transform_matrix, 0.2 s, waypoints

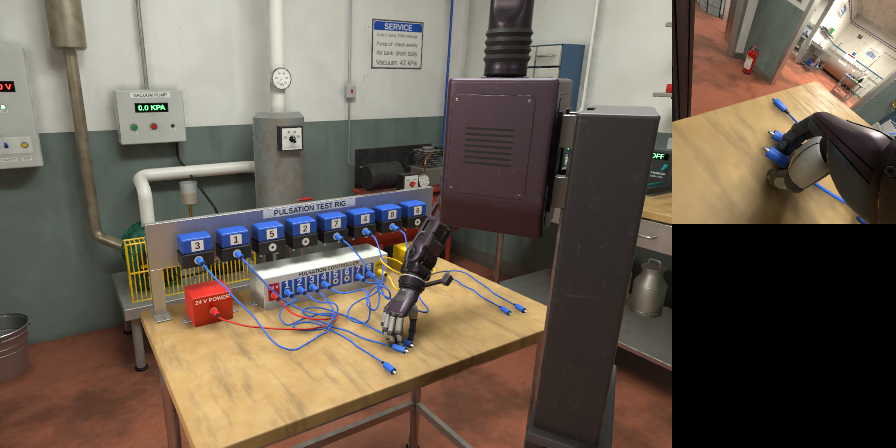R 255 -179 834, -16 12 -98, 23 97 8, 28, tips 13 19 104, 18 59 105, 3 60 105, -11 60 102, -23 62 92. Base. Camera -117 777 1414, 49 -83 -28, -86 -51 0
matrix: -0.960 0.233 -0.157 0.255 0.216 0.969 0.117 -0.179 0.180 0.078 -0.981 0.834; gripper: 0.028; thumb: 0.013 0.019 0.104; index: 0.018 0.059 0.105; middle: 0.003 0.060 0.105; ring: -0.011 0.060 0.102; little: -0.023 0.062 0.092
base: 0.000 0.000 0.000

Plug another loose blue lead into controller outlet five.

matrix: -0.960 0.232 -0.158 0.254 0.215 0.969 0.119 -0.179 0.181 0.080 -0.980 0.832; thumb: 0.013 0.018 0.105
